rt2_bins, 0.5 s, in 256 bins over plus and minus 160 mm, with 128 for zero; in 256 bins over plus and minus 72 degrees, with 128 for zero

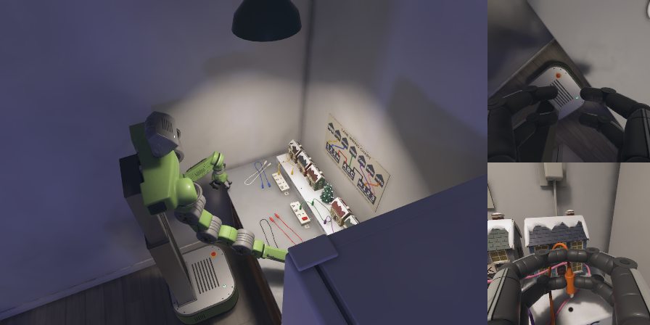R 756 -539 123, 96 -26 -3, -26 -96 0, 0, tips 18 -6 131, 18 4 131, -18 12 129, -18 -9 129. L 303 189 52, 0 1 -100, 77 -64 -1, 25, tips 18 20 131, 18 -21 131, -18 -21 131, -18 21 130. Base. Camera 78 -1061 1532, 21 67 -71, 93 -36 -7

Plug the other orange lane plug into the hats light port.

0 126 128 111 131 128 128 255 128 128 128 128 128 128 128 128 128 128 128 128 128 128 128 128 128 128 204 128 128 128 128 128 128 128 128 128 128 128 128 128 128 128
